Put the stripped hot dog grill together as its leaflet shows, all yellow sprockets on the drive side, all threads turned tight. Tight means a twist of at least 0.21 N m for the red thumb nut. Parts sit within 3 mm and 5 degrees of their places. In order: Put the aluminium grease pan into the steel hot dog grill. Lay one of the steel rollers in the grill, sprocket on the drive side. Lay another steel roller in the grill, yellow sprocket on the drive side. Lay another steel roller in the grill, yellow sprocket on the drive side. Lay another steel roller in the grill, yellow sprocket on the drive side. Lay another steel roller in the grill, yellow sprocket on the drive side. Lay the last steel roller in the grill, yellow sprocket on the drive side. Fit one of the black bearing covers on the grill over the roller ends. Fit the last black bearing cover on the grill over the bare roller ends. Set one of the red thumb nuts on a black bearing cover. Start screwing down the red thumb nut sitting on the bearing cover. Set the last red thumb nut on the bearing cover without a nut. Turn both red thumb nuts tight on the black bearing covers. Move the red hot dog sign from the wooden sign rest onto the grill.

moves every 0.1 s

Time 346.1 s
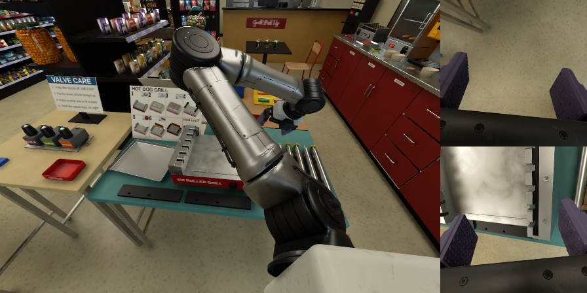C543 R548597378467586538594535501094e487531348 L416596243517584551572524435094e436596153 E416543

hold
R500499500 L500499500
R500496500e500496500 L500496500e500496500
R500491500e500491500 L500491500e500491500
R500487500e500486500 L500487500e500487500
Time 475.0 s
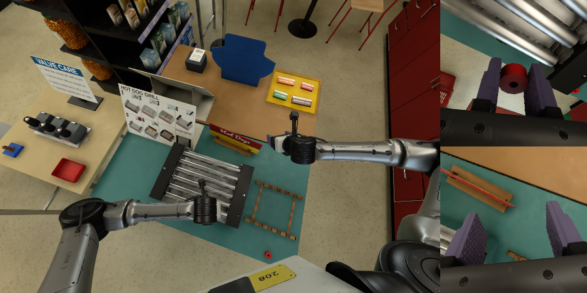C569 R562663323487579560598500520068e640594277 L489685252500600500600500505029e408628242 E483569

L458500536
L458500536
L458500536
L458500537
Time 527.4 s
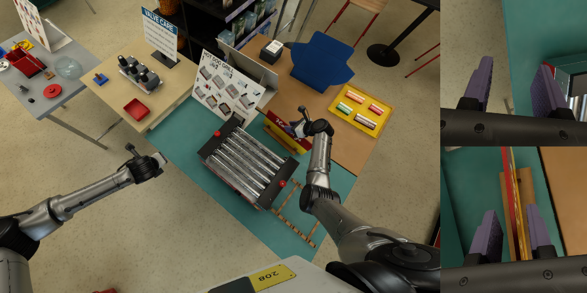C569 R592702355454575547572500570030e586652258 L436676298493591540581482556045e381607229 E483569

R500505500
hold
R500500500
hold
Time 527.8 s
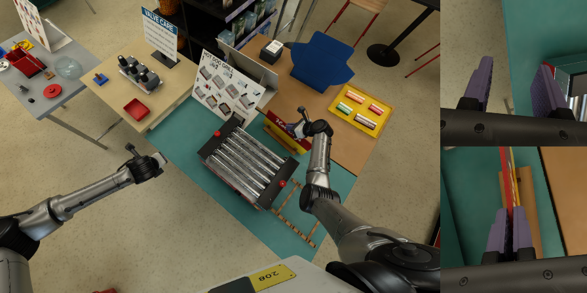C569 R592702355454575547572500569005e586652258 L436676298493591540581482556045e381607229 E483569

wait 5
R501499501
hold
hold
hold
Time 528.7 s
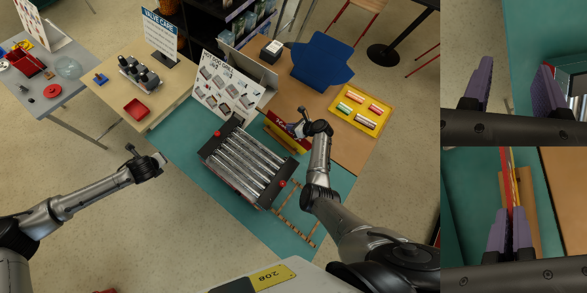C569 R592702355454575547572500569005e586652258 L436676298493591540581482556045e381607229 E483569

R500476500
R500453500
R501442500
R500443500
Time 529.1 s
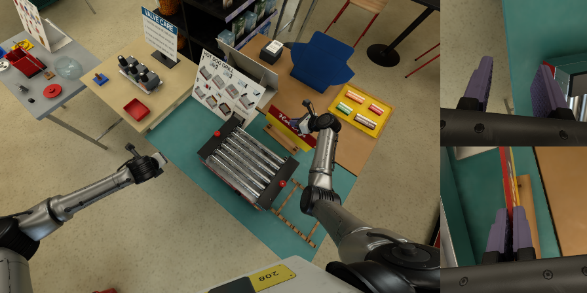C569 R592687355455576547572500569005e587652256 L436676298493591540581482556045e381607229 E483569

R500441500e509497503
R498443499500500500500
R487450493
R473460487
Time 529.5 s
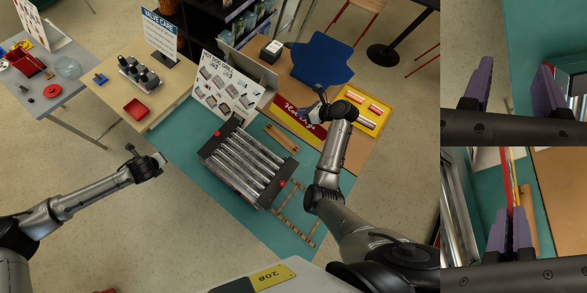C569 R590664354455576547572499569005e589652257 L436676299493591540581482556045e381606229 E483569

R460477479500501501500
R453491475500502501500
R449499473
R449500473500501500500
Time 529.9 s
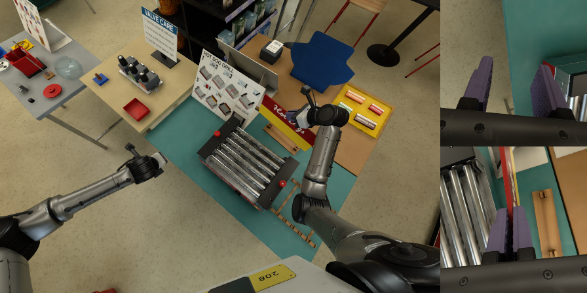C569 R572658344456576548574500568005e578656249 L436676298493591540581482556045e381606230 E483569

R451500474500502500500
R453501475e472507473
R465509481e480504476
R480517489e488503481
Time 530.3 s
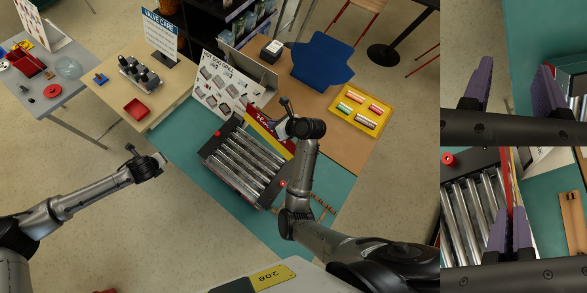C569 R553660334457576549575500566005e566659238 L436676298493591540581482556045e381606230 E483569

R492513496e494501489
R498505499500501500500e498501496
hold
R500499500500500500500
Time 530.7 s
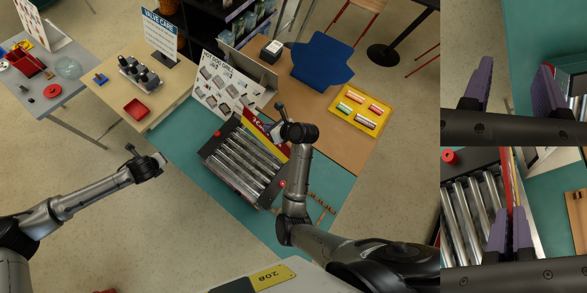C569 R551663333457576550576500565005e565660235 L436676298493591540581482556045e381607229 E483569

R500500500
R499504500
R499507500
R500509499
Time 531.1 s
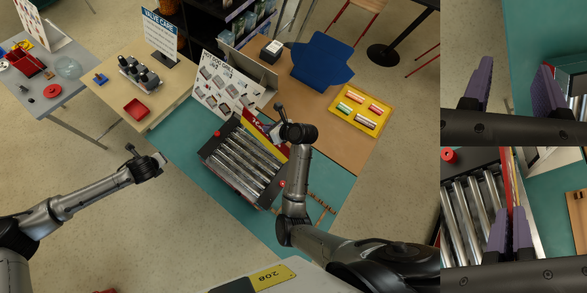C569 R551664333457576549575500566005e564660234 L436676298493591540581482556045e381606229 E483569

R500509500
R500509500
R500509500500499500500
R502506502500497500500
